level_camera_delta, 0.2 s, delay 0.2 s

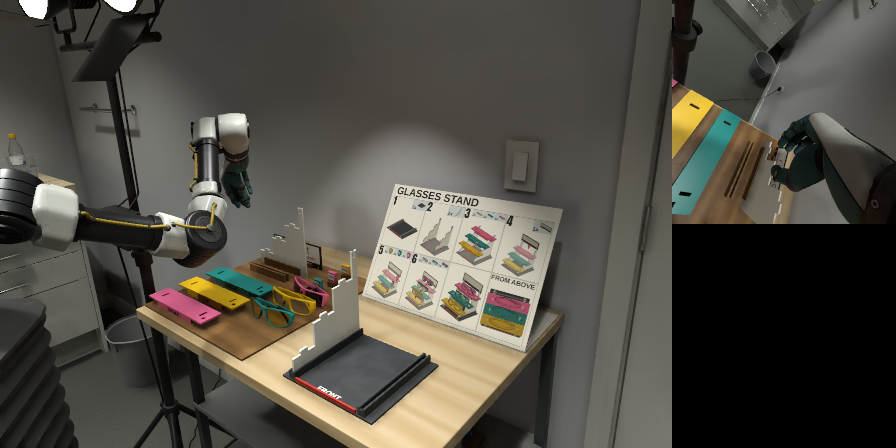R -269 356 1296, 29 96 3, -58 15 80, 29, tips 14 25 124, 21 69 125, 4 69 125, -13 70 121, -28 71 109. Base. Camera 582, -2 31 95, 100 5 0

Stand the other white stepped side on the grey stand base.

R529515520502540502501t500500500r501500500l500500500 B500500500
